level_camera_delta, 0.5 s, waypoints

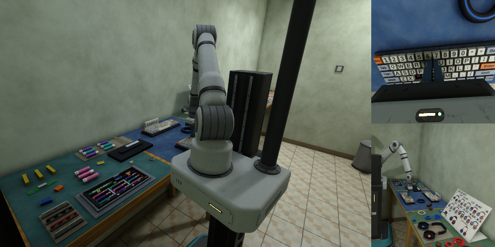R 62 480 1051, 0 100 0, 62 0 79, 2. Base. Camera 523, 1 36 93, 100 -3 0

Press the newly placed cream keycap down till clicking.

R483476487499500500523 B500500500
